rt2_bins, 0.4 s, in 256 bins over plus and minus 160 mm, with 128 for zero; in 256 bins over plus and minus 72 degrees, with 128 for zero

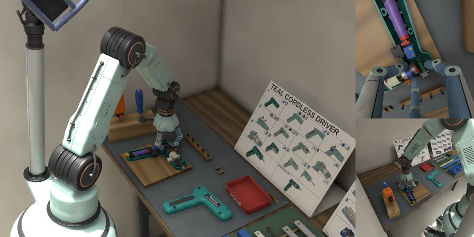R 375 181 40, -2 1 -100, 87 49 -1, 38, tips 0 -25 146, 28 16 147, -20 13 146. Base. Camera -339 -1124 1263, 41 69 -59, 86 -51 0

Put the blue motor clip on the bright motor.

0 128 128 127 128 128 128 213 128 128 128 128 128 128 128 128 128 128 128 128
